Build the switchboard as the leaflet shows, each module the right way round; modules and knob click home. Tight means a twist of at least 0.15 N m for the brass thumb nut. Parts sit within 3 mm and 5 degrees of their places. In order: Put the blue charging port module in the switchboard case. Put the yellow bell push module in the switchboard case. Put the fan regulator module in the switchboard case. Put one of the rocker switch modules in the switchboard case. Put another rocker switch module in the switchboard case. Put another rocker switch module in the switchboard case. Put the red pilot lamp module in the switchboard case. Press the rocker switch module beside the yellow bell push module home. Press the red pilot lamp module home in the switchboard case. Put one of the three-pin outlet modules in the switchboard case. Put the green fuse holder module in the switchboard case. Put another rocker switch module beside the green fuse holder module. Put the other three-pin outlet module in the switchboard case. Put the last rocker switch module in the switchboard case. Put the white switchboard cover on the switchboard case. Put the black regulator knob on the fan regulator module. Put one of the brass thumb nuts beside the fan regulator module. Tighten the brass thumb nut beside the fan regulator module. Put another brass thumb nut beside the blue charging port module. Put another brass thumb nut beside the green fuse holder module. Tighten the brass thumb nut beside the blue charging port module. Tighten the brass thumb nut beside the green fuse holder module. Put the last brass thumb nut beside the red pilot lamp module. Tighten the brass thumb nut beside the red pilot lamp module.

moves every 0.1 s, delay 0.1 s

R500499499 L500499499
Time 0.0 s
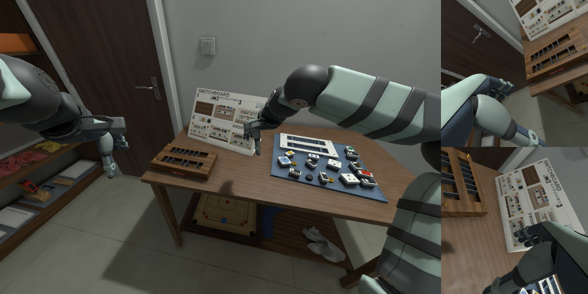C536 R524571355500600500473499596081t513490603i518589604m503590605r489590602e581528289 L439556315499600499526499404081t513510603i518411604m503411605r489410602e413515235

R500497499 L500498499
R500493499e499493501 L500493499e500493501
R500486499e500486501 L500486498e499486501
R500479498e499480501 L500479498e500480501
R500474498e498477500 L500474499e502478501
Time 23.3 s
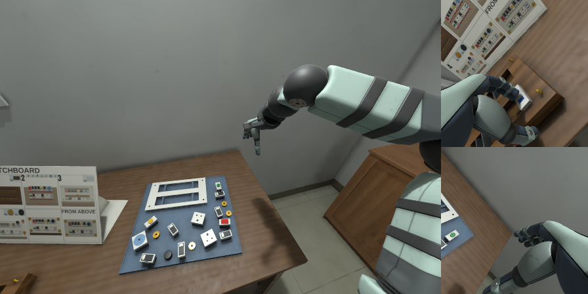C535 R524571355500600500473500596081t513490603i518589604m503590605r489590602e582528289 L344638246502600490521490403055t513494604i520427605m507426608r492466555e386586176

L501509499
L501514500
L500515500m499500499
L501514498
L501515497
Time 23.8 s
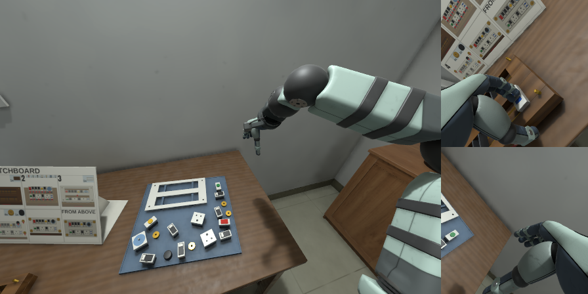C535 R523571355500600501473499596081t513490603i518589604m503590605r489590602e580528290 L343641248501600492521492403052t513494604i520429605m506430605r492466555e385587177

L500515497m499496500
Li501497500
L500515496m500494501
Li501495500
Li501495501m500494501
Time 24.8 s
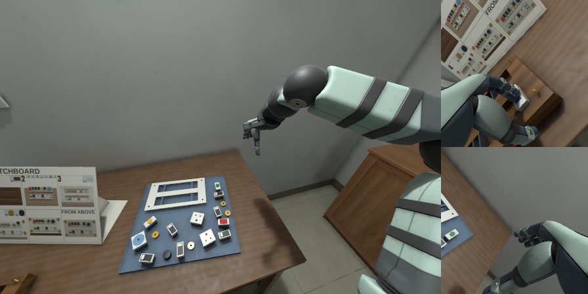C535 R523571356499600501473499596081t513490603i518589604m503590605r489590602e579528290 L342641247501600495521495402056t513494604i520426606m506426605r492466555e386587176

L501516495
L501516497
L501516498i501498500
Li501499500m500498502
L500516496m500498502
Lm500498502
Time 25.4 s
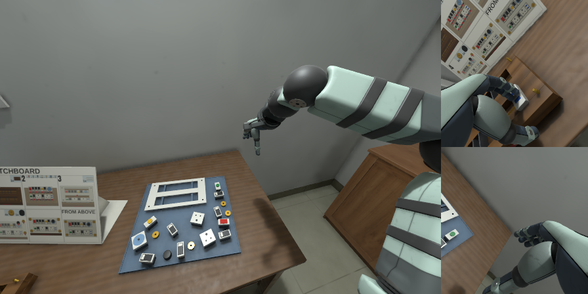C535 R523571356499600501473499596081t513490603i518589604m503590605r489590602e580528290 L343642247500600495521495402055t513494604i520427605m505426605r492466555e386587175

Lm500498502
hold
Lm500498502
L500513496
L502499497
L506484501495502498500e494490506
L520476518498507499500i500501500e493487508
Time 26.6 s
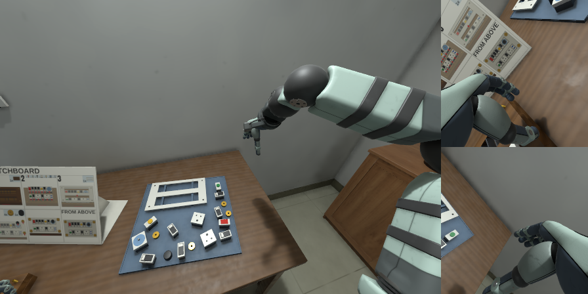C535 R524571355500600500473500596081t513490603i518589604m503590605r489590602e581528290 L366633267499600492497492400055t513494604i520427605m505426606r492466555e381583184

L548499545502515499500
L548499544502515499500
L548499544502515499500
L547499544502514500500
L547499544502514500500
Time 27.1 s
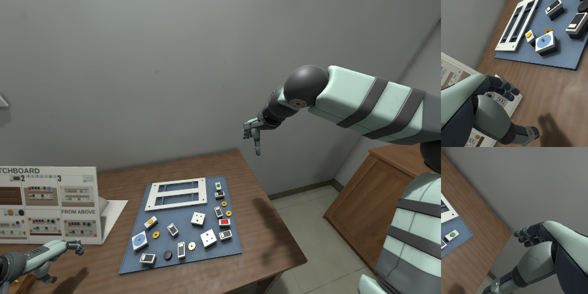C536 R524571355500600500473500596081t513490603i518589604m503590605r489590602e581528289 L391633291499600495470495405055t513494604i520427605m505426606r492466555e374579205

L548499544502515499500
L548500544502515499500
L548500544502515499500
L547500544502514499500e509497558
L546502542502514499500
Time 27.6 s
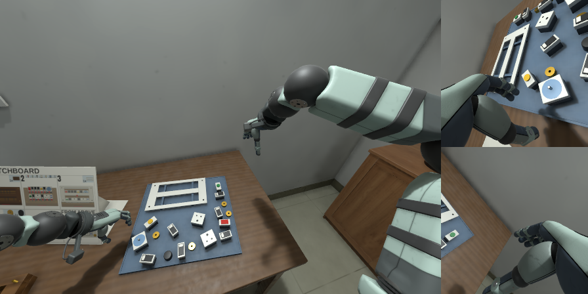C536 R524571355500600500473500596081t513490603i518589604m503590605r489590602e581528289 L416633315499600498446498416055t513494604i520427605m505426606r492466555e374575235

L536510532502511499500
L523516521502507499500
L511513509501503500500
L503505502
hold
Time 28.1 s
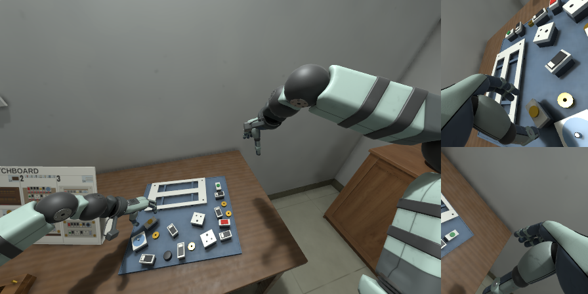C536 R524571355500600500473500596081t513490603i518589604m503590605r489590602e581528289 L427638325500600500436500423055t513494604i520427605m505426606r492466555e379576248

hold
hold
hold
L500500499
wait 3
L502511499
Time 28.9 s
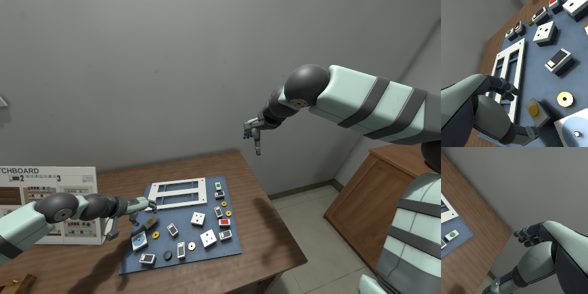C536 R524571355500600500473500596081t513490603i518589604m503590605r489590602e581528289 L426639325500600500436500423055t513494604i520427605m505426606r492466555e378576248

L504523500
L504529500
L502526499
L500516499
L500505499
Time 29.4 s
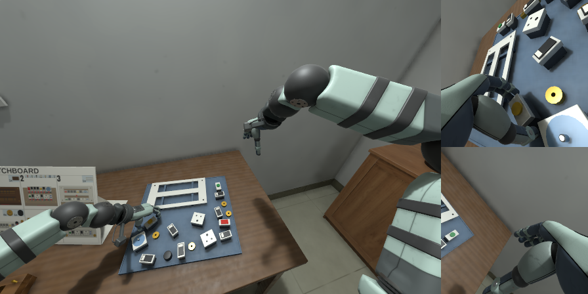C536 R524571355500600500473500596081t513490603i518589604m503590605r489590602e581528289 L427650325500600500436500423055t513494604i520427605m505426606r492466555e379581250

hold
Lt500497501i500501500m500502500
Lt500493501i500505500m500505500
Lt500490500i500508500m500509500
Lt500490500i500511500m500511500
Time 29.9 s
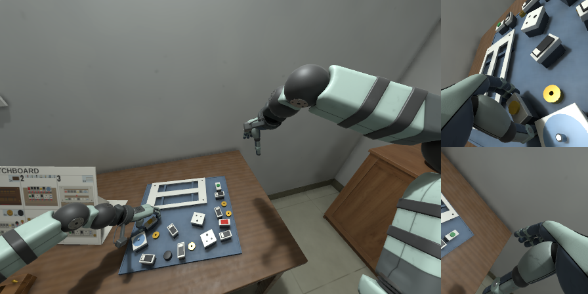C536 R524571355500600500473500596081t513490603i518589604m503590605r489590602e581528289 L427650325500600500436500423045t513489605i520431605m505431606r492466555e379581250

Lt500498500i500501500m500502500
Lt500494499i500502500m500502499r500500499
Lt501487498i500503499m500503498r500500497
Lt501486497i499506499m500505498
Lt501486498i499509499m500508499
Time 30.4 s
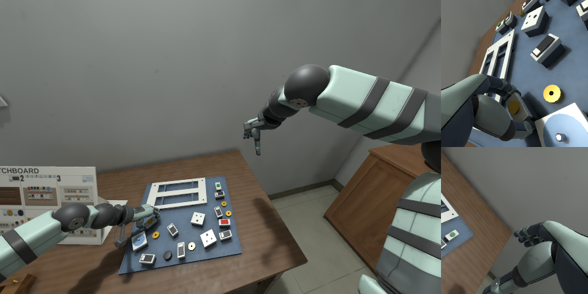C536 R524571355500600500473500596081t513490603i518589604m503590605r489590602e581528289 L427650325500600500436500423039t513485604i520434605m505434605r492466553e379581250

Lm500508499r500500498
Lr500500498
Lr500500498
Lt501486497r500500498
hold
Li500507499r500499498
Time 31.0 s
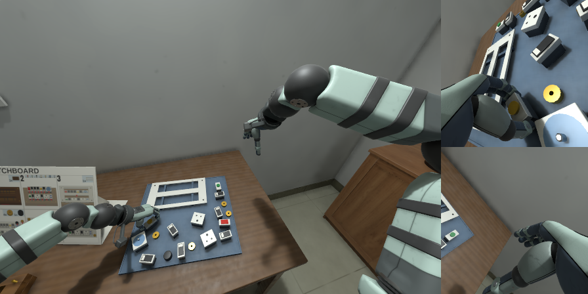C536 R524571355500600500473500596081t513490603i518589604m503590605r489590602e581528289 L427650325500600500436500423038t513485604i520435605m505435605r492466550e379581250

L500496499
L500482499e498496500
L499465499
L492452494501498500500r500499499
L482448488501496500500
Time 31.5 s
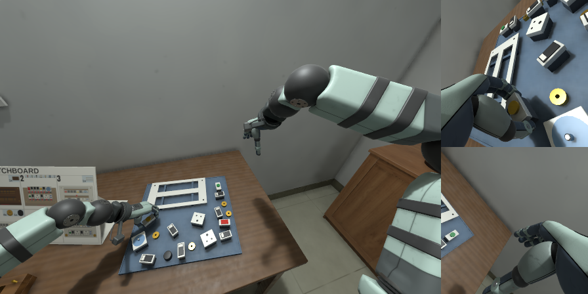C536 R524571355500600500473500596081t513490603i518589604m503590605r489590602e581528289 L427641325500600500437500423038t513485604i520435605m505435605r492465548e378576247

L464462479502492500500
L449481472502488500500
L443495468502486501500
L442499468503486501500
L442500468503486501500
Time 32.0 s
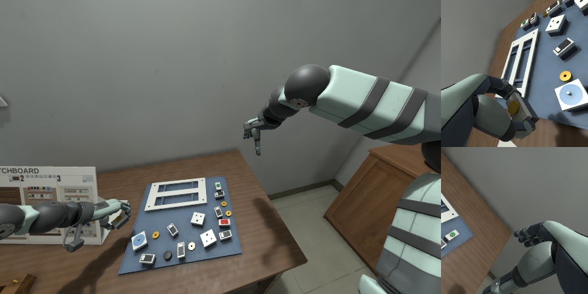C536 R524571355500600500473500596081t513490603i518589604m503590605r489590602e582528289 L404628313499600504452503412038t513485604i520435605m505435605r491465548e373575223

L442499468502486501500
L443500468502486502500
L442500468502486502500
L443500468502486502500
L443499469502486502500
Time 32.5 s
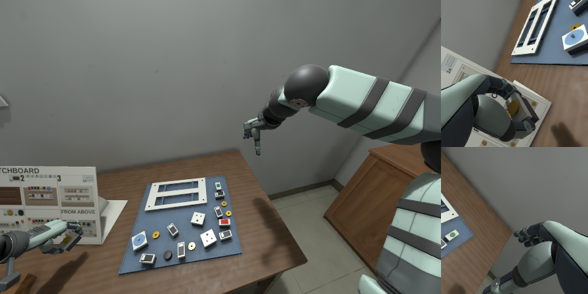C536 R524571355500600500473500596081t513490603i518589604m503590605r489590602e581528289 L373628297495600508476506403038t513485604i520435605m505435605r491465548e374580201

L443499469502486502500e505503476
L443499468502486502500
L443499468502486502500
L443498469502486503500
L444501469501486503500
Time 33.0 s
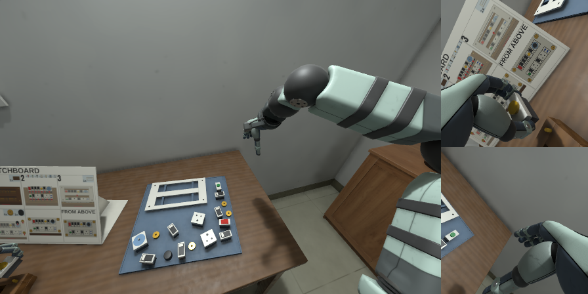C535 R524571355500600500473500596081t513490603i518589604m503590605r489590602e581528289 L343628281490599510501510401038t513485604i520435605m505435605r491465548e377582192

L447504470501486502500
L460514478501490502500
L476522486501494502500
L490517493
hold
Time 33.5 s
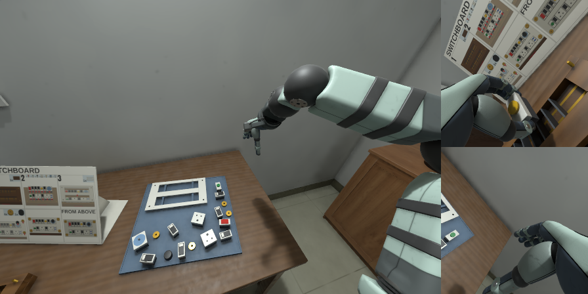C535 R524571355500600500473500596081t513490603i518589604m503590605r489590602e582528289 L322635269485598509518512402038t513485604i520435605m505435605r491465548e378582192

hold
L502498500500499500500
hold
hold
hold
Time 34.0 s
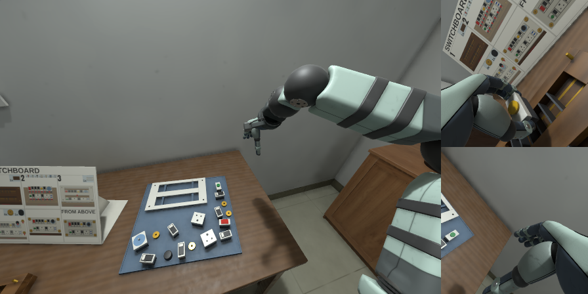C535 R524571355500600500473500596081t513490603i518589604m503590605r489590602e582528289 L321636269485598509519512403038t513485604i520435605m505435605r491465548e378582191

hold
hold
L502498500
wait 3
L500502497500500499500
L500505495501500498500
L500508496
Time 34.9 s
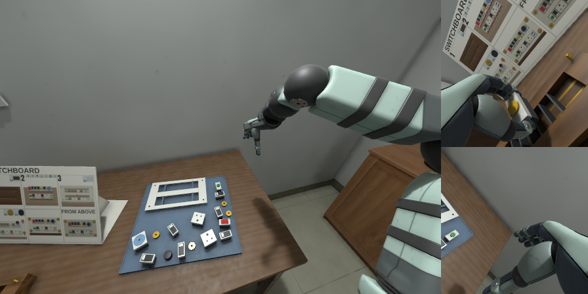C535 R524571355500600500473500596081t513490603i518589604m503590605r489590602e581528289 L321636269486599510519512403038t513485604i520435605m505435605r491465548e378583191

L500509498
L500508500
L501507500
L501504500
L501502500
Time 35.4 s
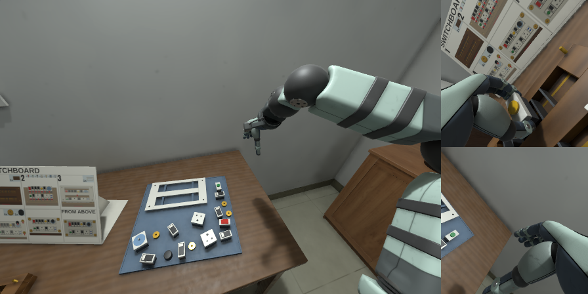C535 R524571355500600500473500596081t513490603i518589604m503590605r489590602e582528289 L321641268487599510519513403038t513485604i520435605m505435605r491465548e378583192

L502500500500500499500
L503499499501500497500
L501499499502500494500
L499500498502500491500
L498501497501500491500
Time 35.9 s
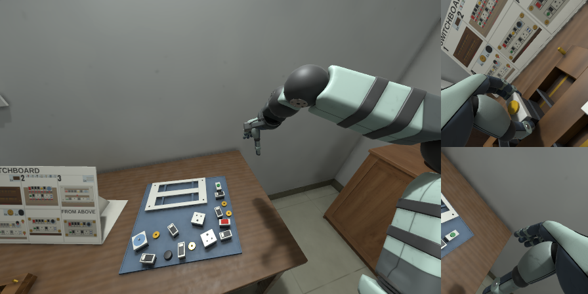C535 R524571355500600500473500596081t513490603i518589604m503590605r489590602e581528289 L321641268493599512520513403037t512485604i520435605m505435605r491465548e377583194

L499501496501500494500
L500501497500500497500t503487498r500499499
L501502498498500499500
L501503501494500499500
L501504502491500498500
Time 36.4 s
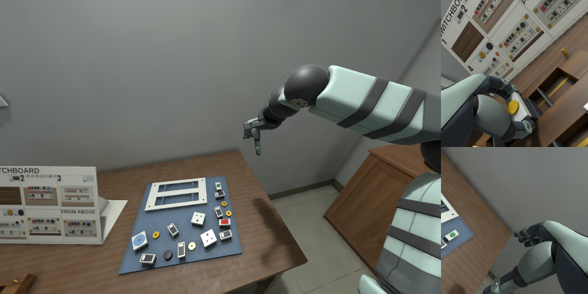C536 R524571355500600500473500596081t513490603i518589604m503590605r489590602e582528289 L321642268501599511521511403037t513484604i520434605m505435605r491464547e375582199

L501505502492500499500
L501503501495500499500
hold
L501501499499500500500
hold
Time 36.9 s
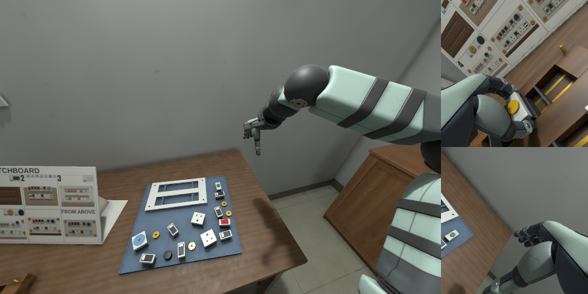C536 R524571355500600500473500596081t513490603i518589604m503590605r489590602e581528289 L320644268504600502521501402037t513485604i520434605m505435605r491464547e374581204

hold
L502499499
Lt501490499i499506499m500505499
L501498499t500497500i500502500m500502500
Lt500501500i500499500m500499500
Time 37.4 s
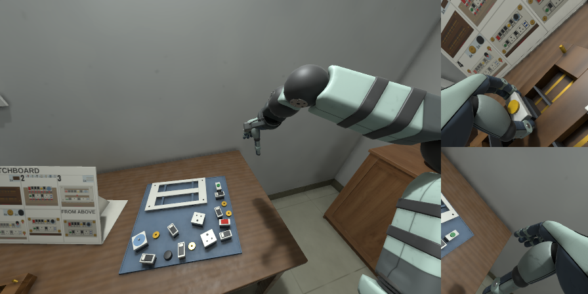C536 R524571355500600500473500596081t513490603i518589604m503590605r489590602e582528289 L321644268503600501521501402038t513485604i520434605m505435605r491464547e374581204

hold
Li500499500m500499500
Lt500501500i500499500m500499500
Lt500503500i500497500m500497500
Lt500508500i500493500m500493500r500501502
Lt500507500i500494500m500494500r500502505
Li500497500m500497500r500502506
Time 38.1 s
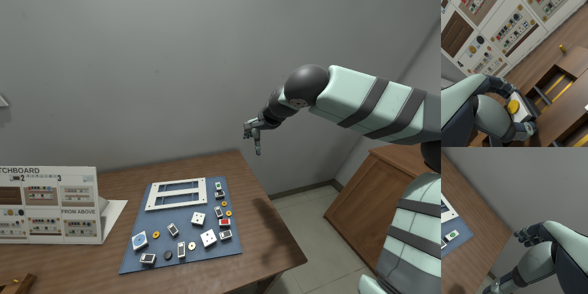C535 R524571355500600500473500596081t513490603i518589604m503590605r489590602e582528289 L320644268503600501521501402050t513491604i520428605m506429605r492464548e374581204

Li500501500r500502506
hold
Lr500500503
L502497500
L502494500
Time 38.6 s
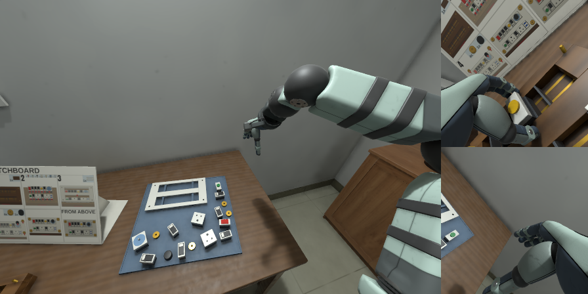C535 R524571355500600500473500596081t513490603i518589604m503590605r489590602e582528289 L320644268503600501521501402054t513494604i520428605m506427605r492466555e374581204

L501484499
L501476499
L502479497498500502500
L503487493496501503500
L505493483493501501500
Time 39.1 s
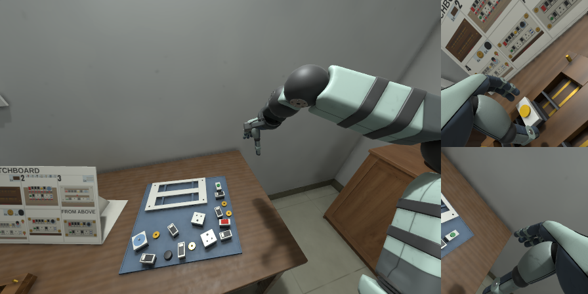C536 R524571355500600500473500596081t513490603i518589604m503590605r489590602e582528289 L321636268502600500521499402054t513494604i520428605m506427605r492466555e374580203

L506497477491500499500
L505507482493500499500
L503516493
L501518499
L501517499
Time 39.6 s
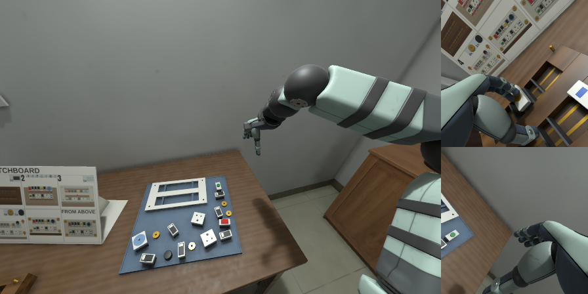C535 R524571355500600500473499596081t513490603i518589604m503590605r489590602e581528290 L322639261502600490520490402053t513494604i520428605m505429605r492466555e374580202

L501515497i500499500m500498501
L500513498i500498500
Lm500497501
L501511497m501496501
Li500497500
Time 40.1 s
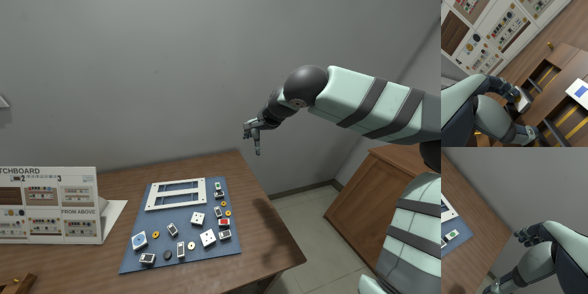C535 R523571356500600501473499596081t513490603i518589604m503590605r489590602e580528290 L321640262501600493520493402052t513494604i520429605m505430604r492466555e373581202

Li500496500m501495501
L501508497i500496501m501494502
L504496499497501499500i500495501
L511483502497503499500m501494502
L528478513499510499500i500499500m501495501
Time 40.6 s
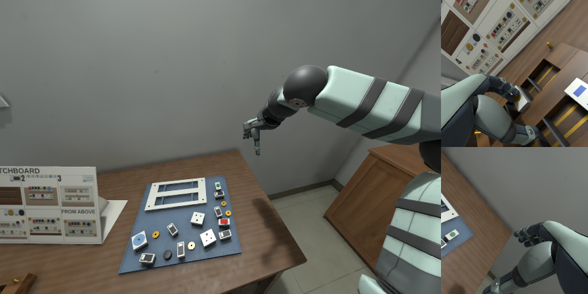C535 R524571355500600500473500596081t513490603i518589604m503590605r489590602e581528290 L323639261501600491519491402056t513494604i520425606m505425606r492466555e375580201

L547481520500516500500i500502499m500501499
L557489524501518500500i500502500m500503499
L559495526502519500500
L558499526502519499500
L558500527502520499500m500501500
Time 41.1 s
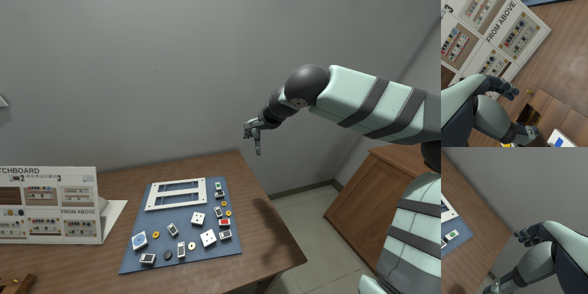C535 R524571355500600500473499596081t513490603i518589604m503590605r489590602e581528289 L347633273499600492490492401056t513494604i520426606m506426605r492466555e375581197

L558499526502520499500
L559498527502520499500
L559499526502519499500
L559499526502519499500
L558499526502519499500
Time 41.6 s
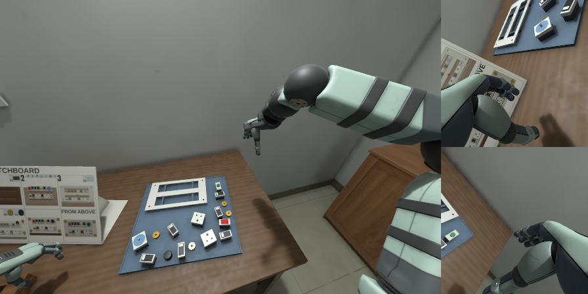C536 R524571355500600500473500596081t513490603i518589604m503590605r489590602e581528289 L378633287498600496456495410055t513494604i520427606m506426605r492466555e374579205

L558499526502520499500
L557499525501519499500
L557499526501519499500e498494543
L558500526502519498500
L556503525502519498500
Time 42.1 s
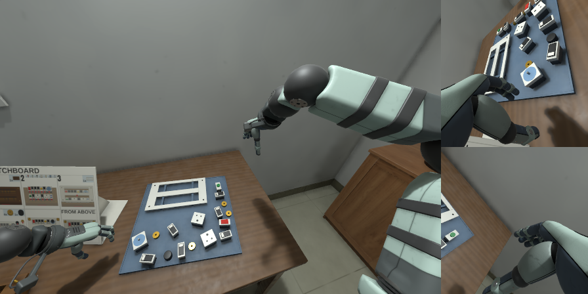C536 R524571355500600500473500596081t513490603i518589604m503590605r489590602e581528289 L408633301498600498428498431055t513494604i520427606m506426605r492466555e373575225

L542510519501514499500
L527517511501509499500
L513513504
hold
L500500499500500500500
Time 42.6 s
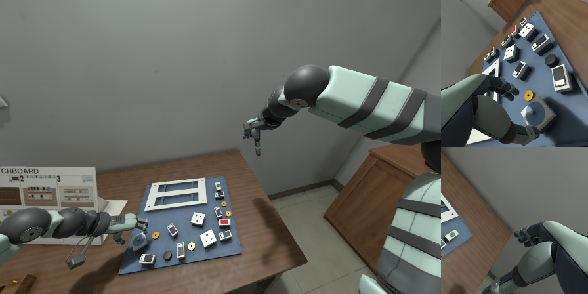C536 R524571355500600500473500596081t513490603i518589604m503590605r489590602e581528289 L424638308500600500416500445055t513494604i520427606m506426605r492466555e374576236

hold
hold
hold
hold
hold
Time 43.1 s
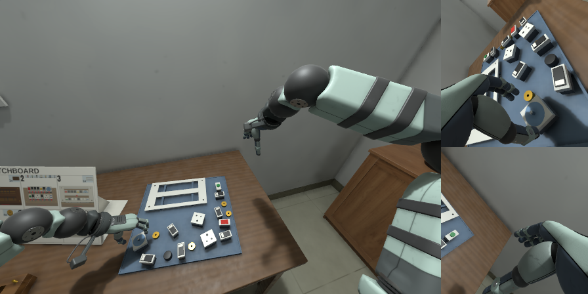C536 R524571355500600500473500596081t513490603i518589604m503590605r489590602e581528289 L424639309500600500416500445055t513494604i520427606m506426605r492466555e375575237

L499499498
hold
hold
hold
L502511500
L503523501
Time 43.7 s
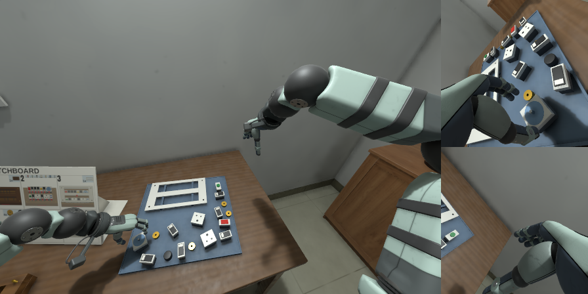C536 R524571355500600500473500596081t513490603i518589604m503590605r489590602e581528289 L423639309500600500416500445055t513494604i520427606m506426605r492466555e375576237

L502529500
L501526500
L501515499
L501505499
hold
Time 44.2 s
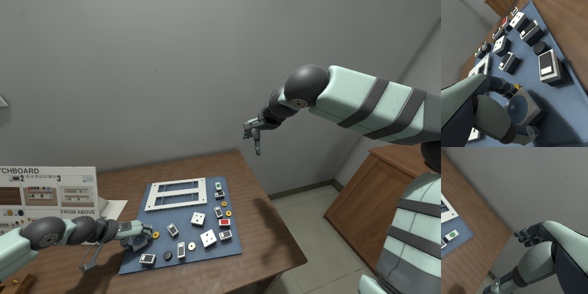C536 R524571355500600500473500596081t513490603i518589604m503590605r489590602e581528289 L424650309500600500416500446055t513494604i520427606m506426605r492466555e375579238

Lt500497500m500502500
Lt500494500i500504500m500505500
Lt500491500i500507500m500509500
Li500510500m500511500
Li500510500m500505500
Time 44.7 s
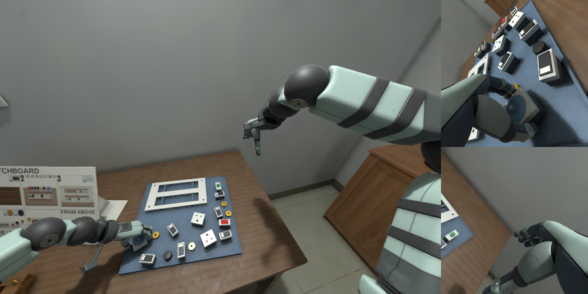C536 R524571355500600500473500596081t513490603i518589604m503590605r489590602e581528289 L424650309500600500416500445042t513488604i520433606m506434606r492466555e375579239

Lt499501500i500505500m500500499
Lt500495500i500500499m500502499
Lt501488499i500501499m500505499r500500498
Lt502483498i500504499m500507499
Li499506499r500500497
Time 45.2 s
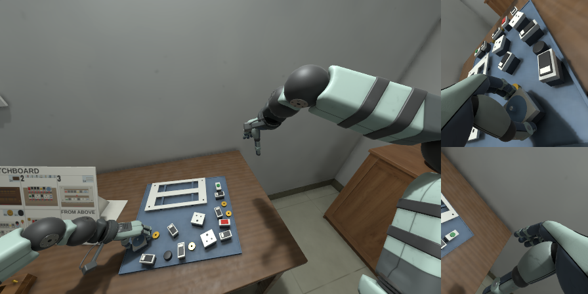C536 R524571355500600500473500596081t513490603i518589604m503590605r489590602e581528289 L424650309500600500416500445039t513487605i520434605m506435605r492466554e375579239

Lt501485497i499508499m499509498
Lr500500498
Lr500500498
Lr500500498
hold
L500496499r500500498
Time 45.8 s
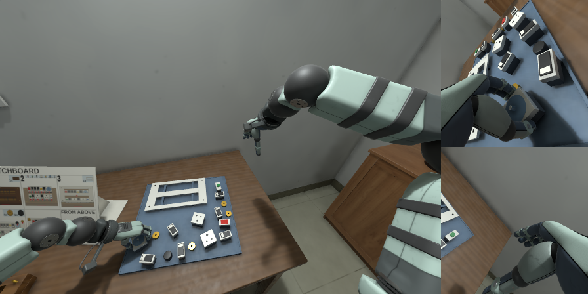C536 R524571355500600500473500596081t513490603i518589604m503590605r489590602e581528289 L424650309500600500416500445038t513486604i519435605m505436605r492466551e375579239

L500482499
L499464499
L491451495501496501500t500486498m500508498r500499498e497487486
L479448489501492500500
L462464481501485500500
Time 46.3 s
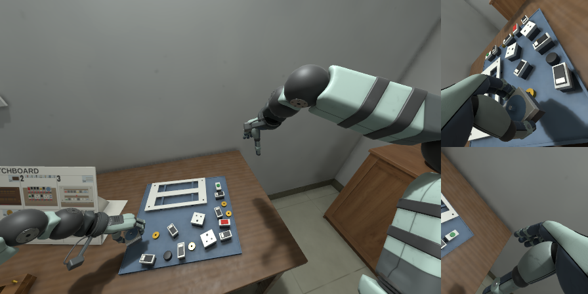C536 R524571355500600500473500596081t513490603i518589604m503590605r489590602e581528289 L419632307500600501419501441038t513486604i519435605m505436605r492465548e373574231

L447483476502480500500
L439495473502476500500r500499499
L438499473503476500500
L438500473503476500500
L439500473502476501500
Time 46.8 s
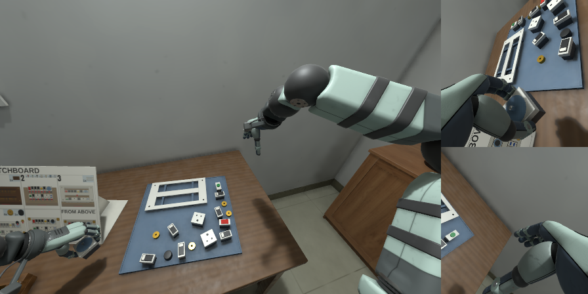C536 R524571355500600500473500596081t513490603i518589604m503590605r489590602e582528289 L389628294499600506449504414038t513487604i519435605m505436605r492464547e374579205

L440500473502476501500
L440499474502476501500
L439499473502476501500e508505476
L439499473502476502500
L440500474502477503500
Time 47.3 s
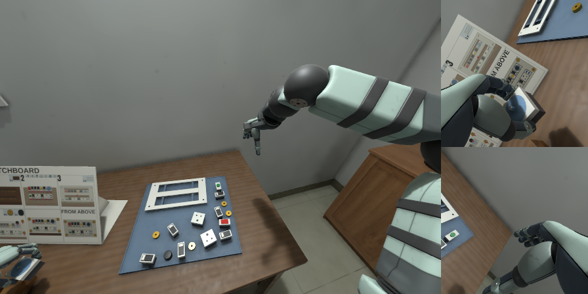C535 R524571355500600500473500596081t513490603i518589604m503590605r489590602e581528289 L357628280495600508490507401038t513487604i519435605m505436605r492464547e378583191

L443503475502477502500
L457512480501482502500
L474519488500489502500
L488515494500495501500
L497505498
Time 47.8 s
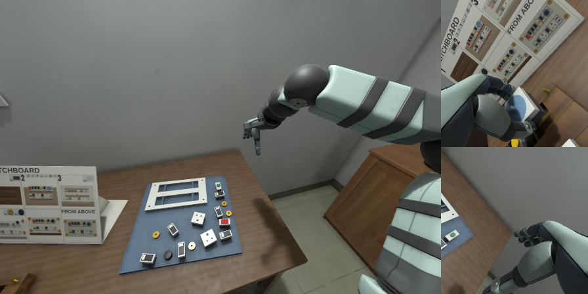C535 R524571355500600500473500596081t513490603i518589604m503590605r489590602e582528289 L337634272490599507517509402038t513487604i519435605m505436605r492464547e380585187

hold
hold
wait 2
L502499500
hold
L502498500
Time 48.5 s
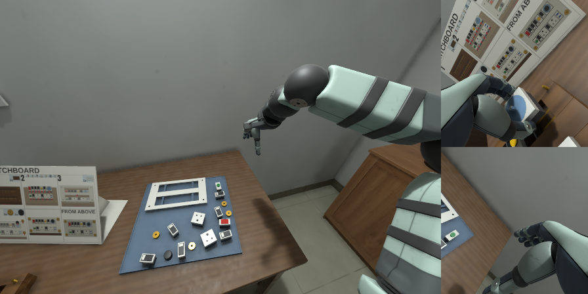C535 R524571355500600500473500596081t513490603i518589604m503590605r489590602e581528289 L337635272490599508517509402038t513487604i519435605m505436605r492464547e380585187

hold
hold
L499503499501500499500
L498507498501499498500
L498510498
